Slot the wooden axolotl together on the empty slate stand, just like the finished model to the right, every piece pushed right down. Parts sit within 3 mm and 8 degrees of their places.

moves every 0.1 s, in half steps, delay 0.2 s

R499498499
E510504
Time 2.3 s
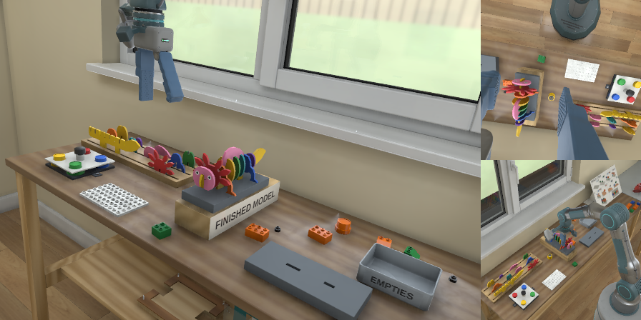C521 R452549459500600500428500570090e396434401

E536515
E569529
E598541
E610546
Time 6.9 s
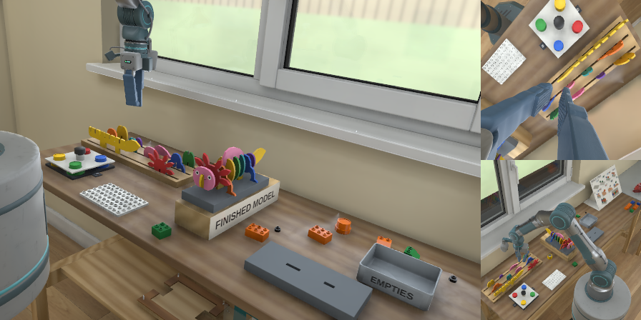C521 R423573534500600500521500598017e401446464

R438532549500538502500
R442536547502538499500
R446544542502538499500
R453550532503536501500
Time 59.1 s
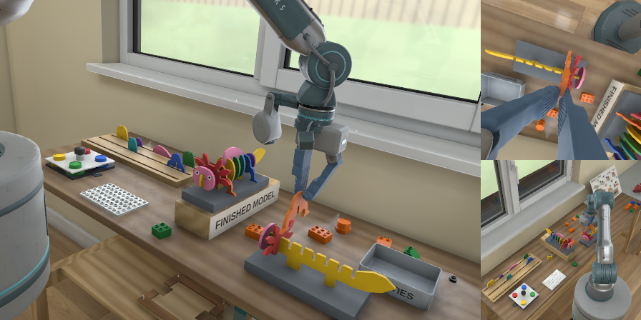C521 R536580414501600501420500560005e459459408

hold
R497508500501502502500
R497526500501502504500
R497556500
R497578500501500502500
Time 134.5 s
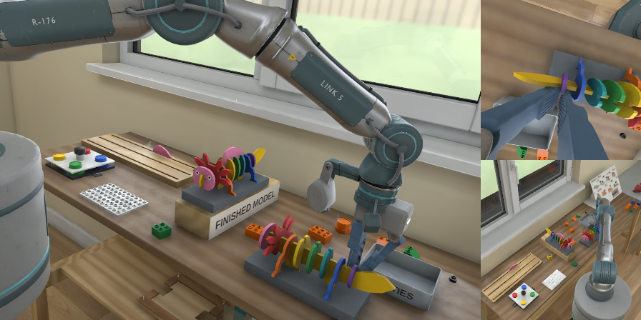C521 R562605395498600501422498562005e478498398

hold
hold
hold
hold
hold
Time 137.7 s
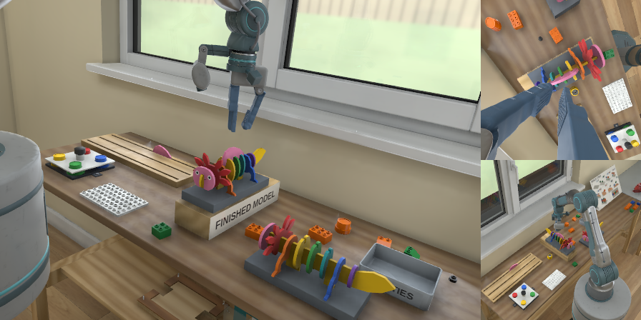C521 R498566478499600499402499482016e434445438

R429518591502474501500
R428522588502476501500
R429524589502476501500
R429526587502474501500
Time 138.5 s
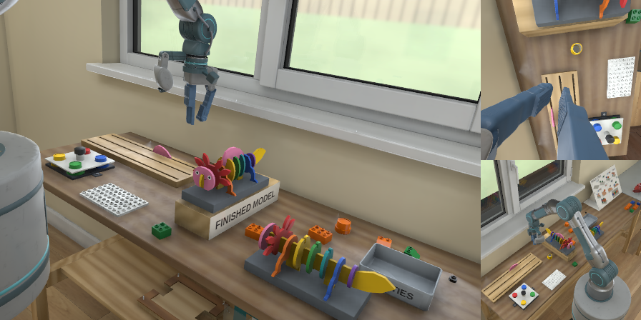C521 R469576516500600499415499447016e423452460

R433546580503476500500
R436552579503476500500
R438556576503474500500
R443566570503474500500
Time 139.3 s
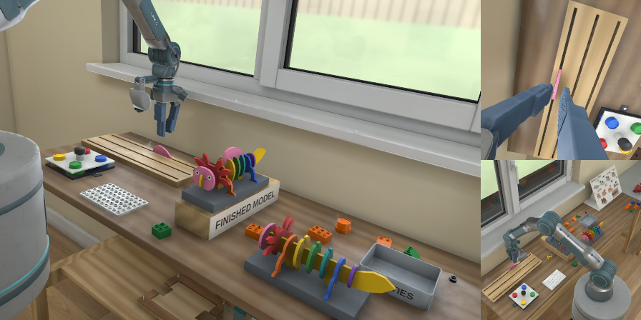C521 R443600548500600499439499420016e414474483

hold
hold
hold
hold
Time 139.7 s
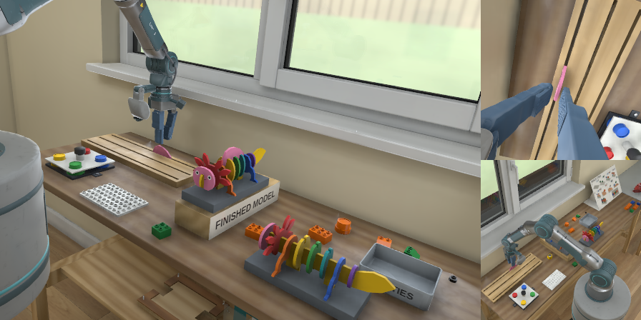C521 R443604549500600500440500420016e415476484

hold
R501496494
R502496493
hold
R500498497
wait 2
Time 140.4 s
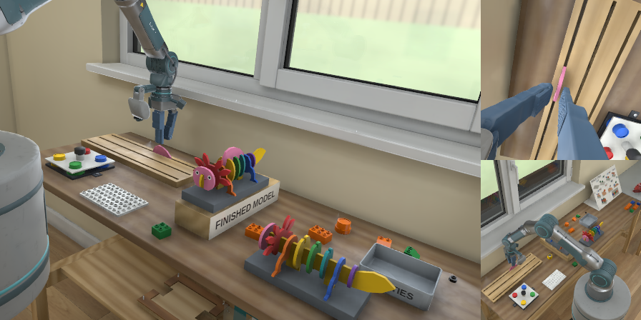C521 R444604549500600500440500420016e415475484

R500502497
R499508498500502500500
R499522498
R499536498
R502536499
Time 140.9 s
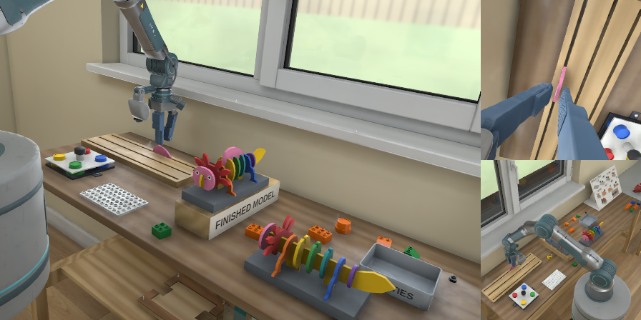C521 R444605549500600500440500420016e415477485

R502526499
R502512499
hold
hold
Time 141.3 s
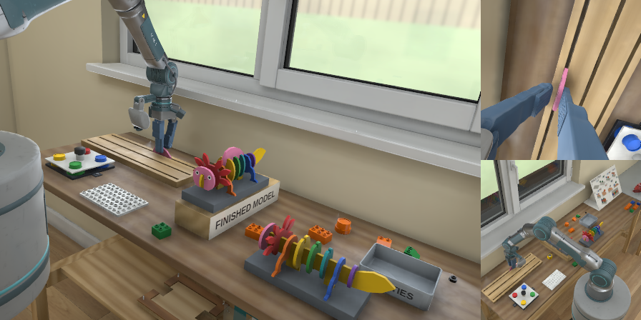C521 R444613549500600500440500420016e416482486

hold
R499496498500500500484
hold
hold
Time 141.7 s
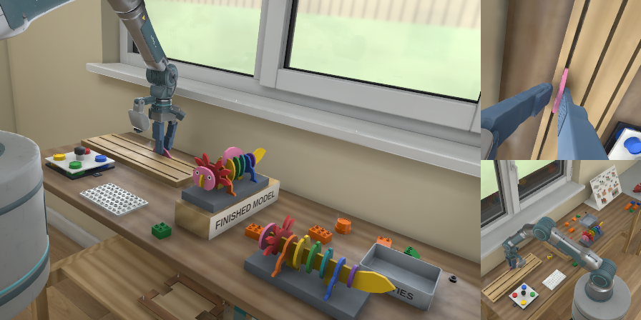C521 R444613549500600500440500420016e416482486

hold
hold
hold
hold
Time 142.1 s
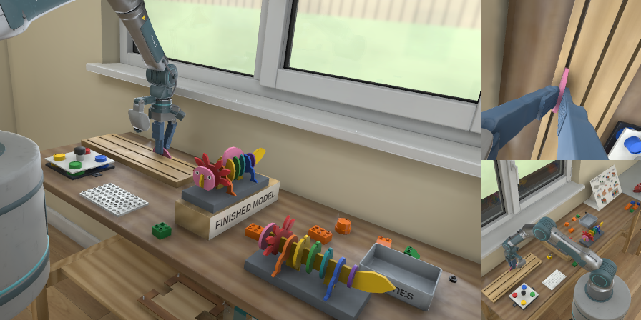C521 R444613549500600500440500420005e416482487

hold
R500484497
R500466497
R500432497
R502408493
R512400469
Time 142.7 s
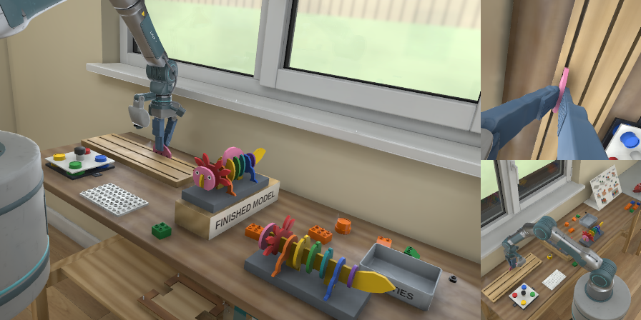C521 R444606549500600500440500420005e415477484

R523410440
R533422420
R537430412
R540438407
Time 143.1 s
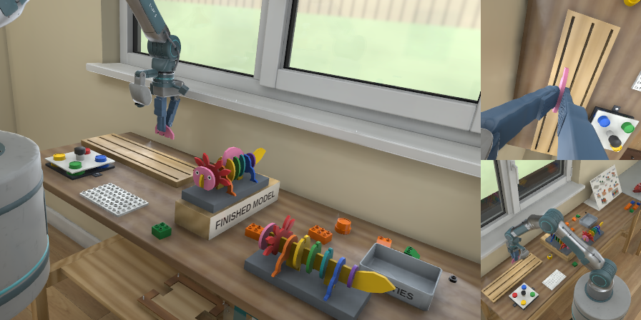C521 R449586536500600501440501420005e415461474

R542442406
R547446405
R548448404
R551454402
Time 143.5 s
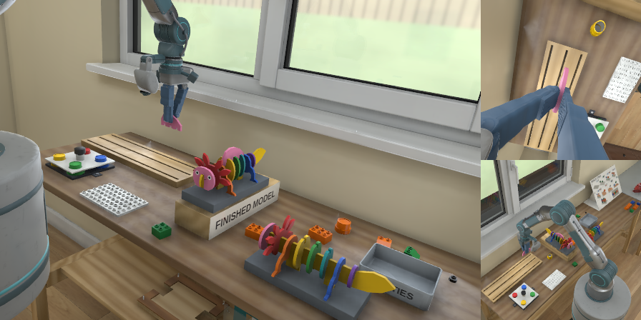C521 R456575520500600501440501420005e417448459

R553458403
R554462402
R556466401
R559470401
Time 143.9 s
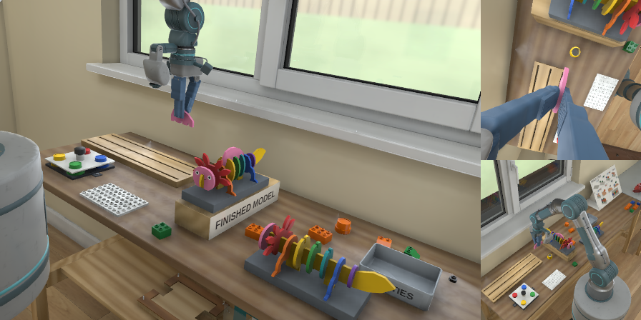C521 R469566497500600501440501420005e419440445

R560472403
R561476402
R563480400
R564486402
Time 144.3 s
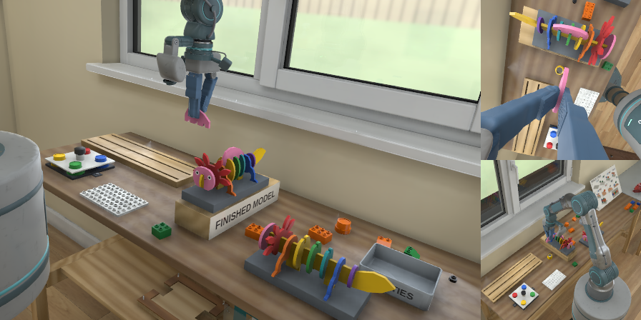C521 R481561477499600501440501420005e422436434

R565490404
R567492405
R568496404
R569502406
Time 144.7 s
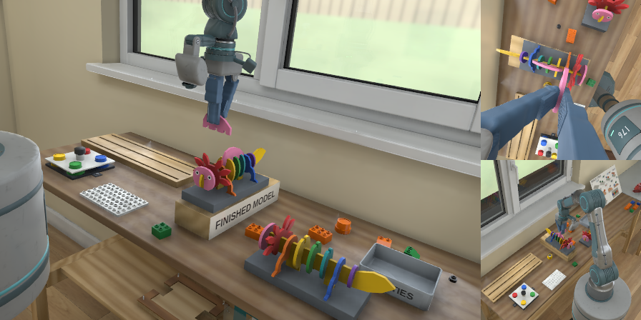C521 R493559459499600501440501420005e427436425

R571506407
R569510409
R570514410
R571518412
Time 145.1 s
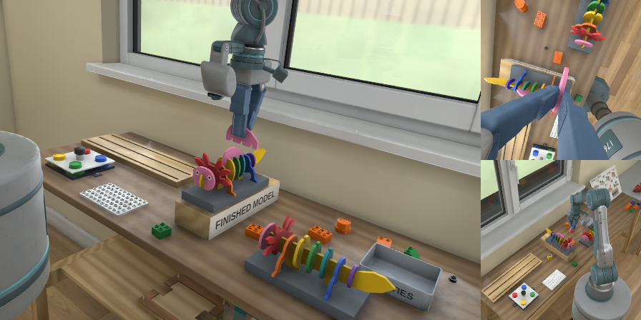C521 R509561437499600501440500420005e435439418

R573522413
R572528416
R573534418499498498500
R573540421
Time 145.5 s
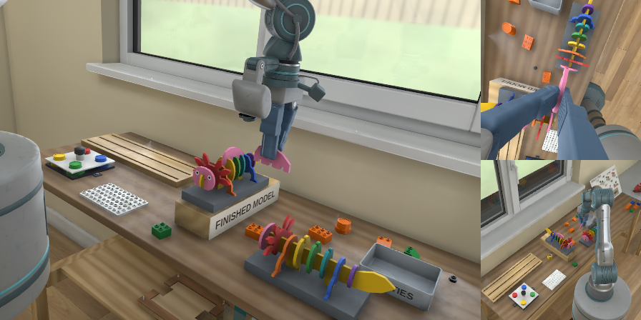C521 R523565422499600501440500420005e446446410

R571546425
R566556432
R559564442498500497500
R537556466
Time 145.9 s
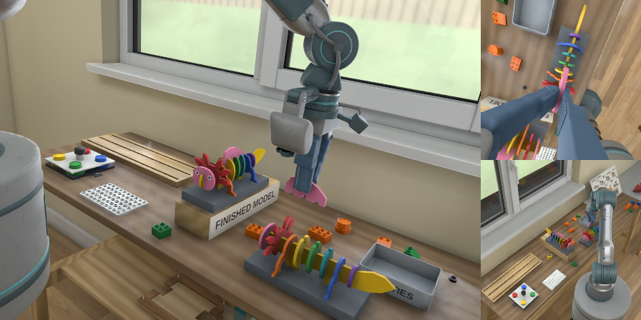C521 R540577404499600501440500420005e459459403

R512540489
R498518501
hold
hold
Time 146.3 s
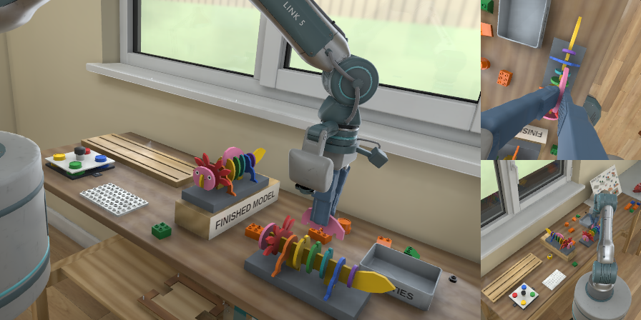C521 R543584401500600500440500420005e464466401

hold
R497498500
R496498501
R494498502
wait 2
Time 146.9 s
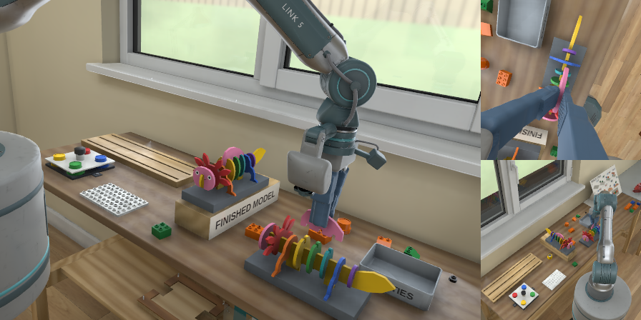C521 R543584401500600500440500420005e464466401

hold
R496504501498500501500
R496510501495500504500
R496520501
R497526500
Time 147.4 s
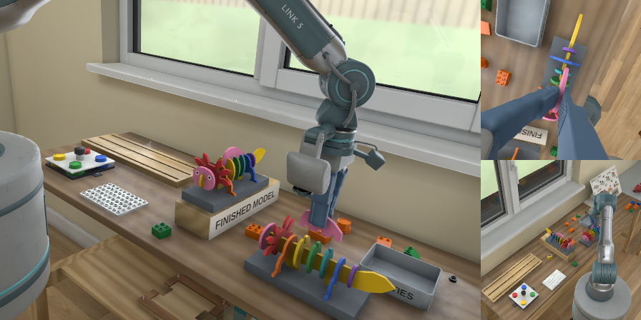C521 R542586402498600498440497420005e465467402

R497526500
R497522500
R497520500
R497518500
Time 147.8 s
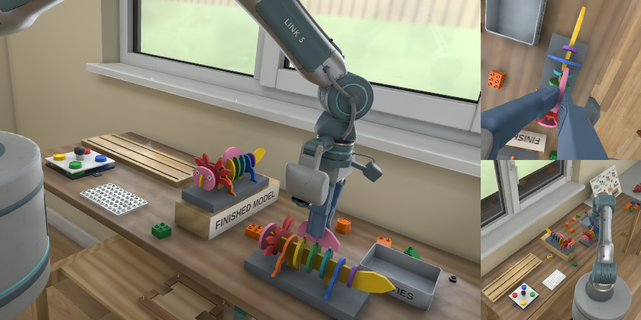C521 R542592402498600498440497420005e467471402

R498512501
R498508501
hold
R497500500
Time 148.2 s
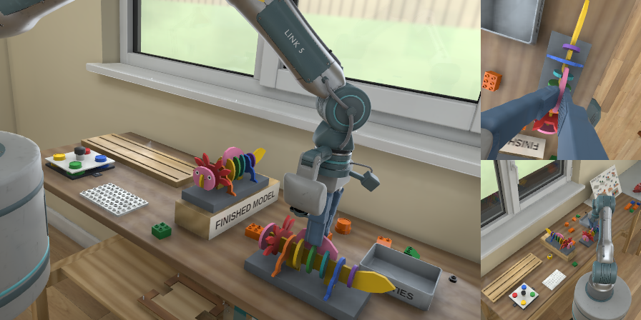C521 R542595402498600498440497420005e468473402

hold
hold
R497500500500500500510
hold
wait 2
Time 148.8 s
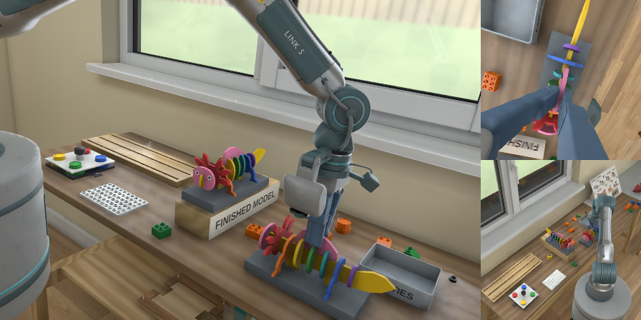C521 R542595402498600498440497420014e468473402

hold
hold
R496484501
R494468499
R497444500
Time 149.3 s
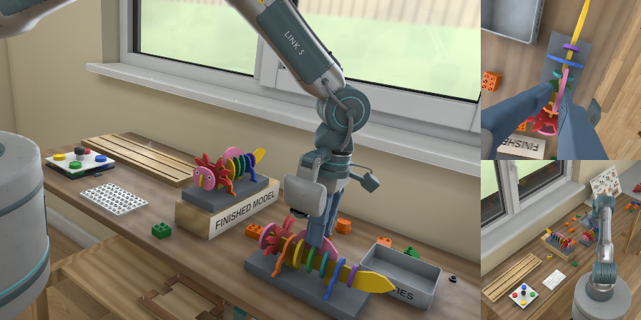C521 R542595402498600498440497420016e468472402

R492428499
R467420499
R443424500
R447442499
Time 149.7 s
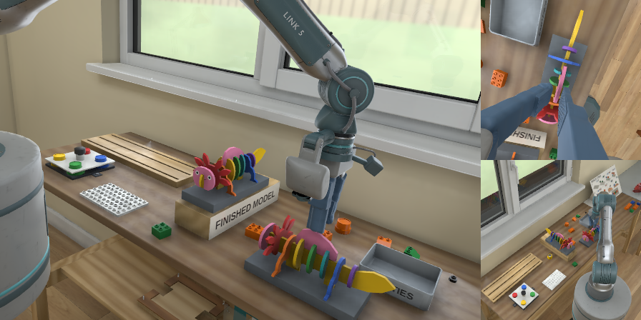C521 R540582401498600498440497420016e462463402

R466466500
R484488499
hold
hold
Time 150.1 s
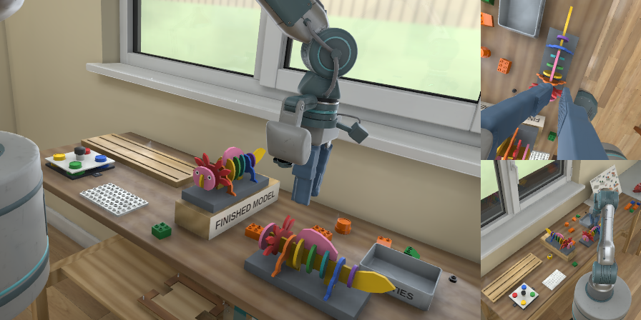C521 R532574402499600498440498420016e455455402

hold
hold
hold
hold
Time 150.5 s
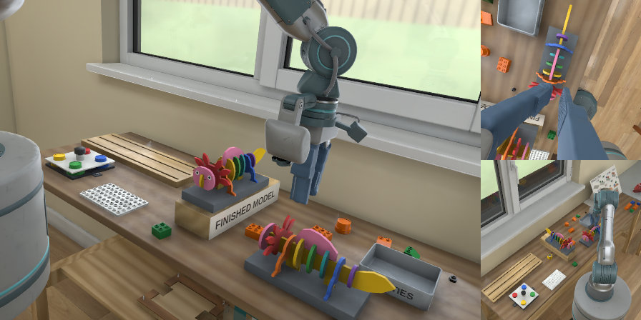C521 R532574401498600498440497420016e456455402

hold
hold
hold
hold
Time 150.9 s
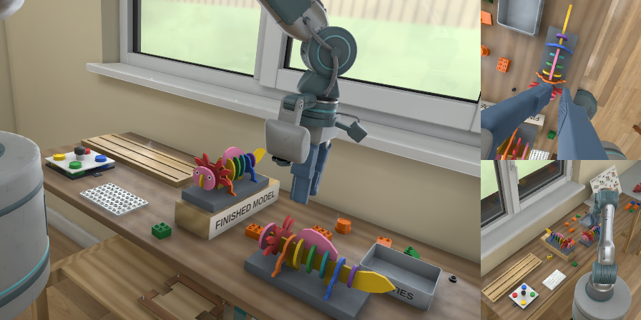C521 R532574401498600498440497420016e456455402

hold
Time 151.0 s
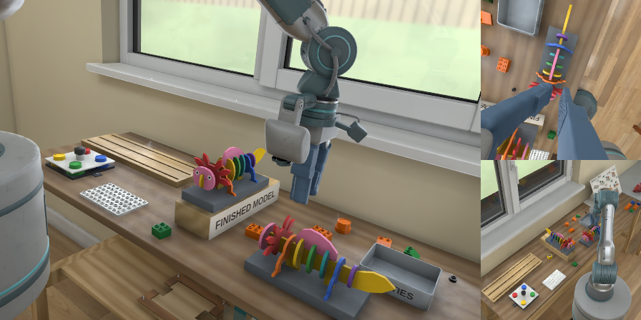C521 R532574401498600498440497420016e456455402

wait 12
R497496500
done
